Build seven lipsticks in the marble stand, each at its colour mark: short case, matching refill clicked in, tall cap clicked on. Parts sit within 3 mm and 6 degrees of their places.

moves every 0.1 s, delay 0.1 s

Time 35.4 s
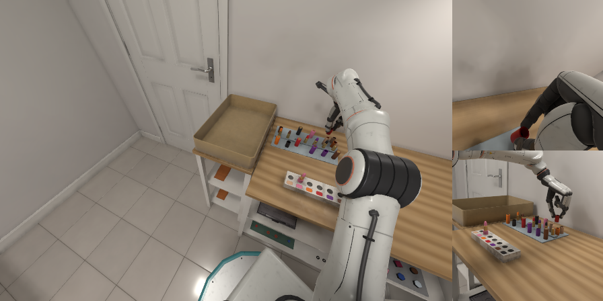C549 R637625401500600501596500528004t521547676i523584679m509562593r486558583l470558575e573565289

R486474470500490500500
R483487464500490500500
R480499460500490501500m500501498r500502499l500501499
R478505456500489501500
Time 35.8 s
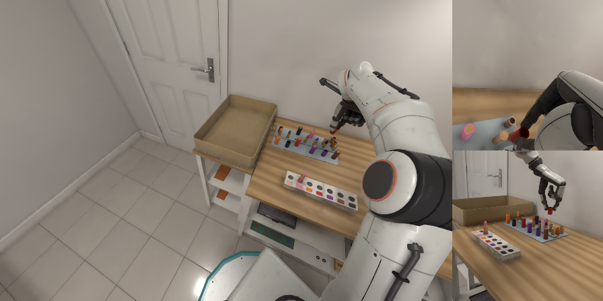C549 R631616388500600501590499543005t521547676i523584679m509563590r486559580l469559573e568549274

R477508454500488500500
R475509451500488500500
R475510451500488501500
R475511450500487501500
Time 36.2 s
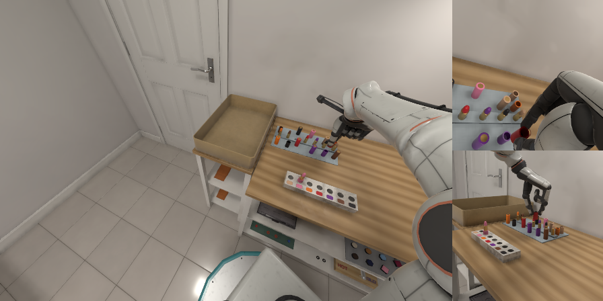C549 R620620368501600502581498558005t521547676i523584679m509564589r486560580l469559572e560535252

R476511451499487501500
R475510451499488500500
R475510450499488501500
R475510450499487501500
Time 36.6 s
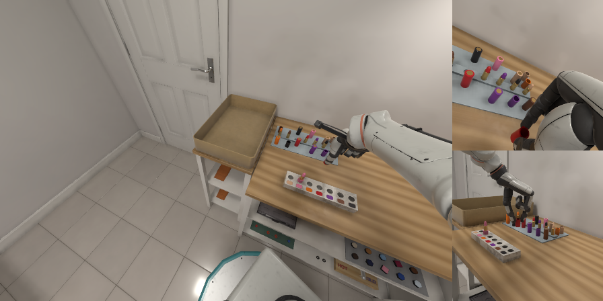C549 R609625348502600503568497573005t521547676i523584679m509564589r486560580l469559572e552530231

R477510455499489501500
R480510459499492501500
R485510470499495501500
R491509482
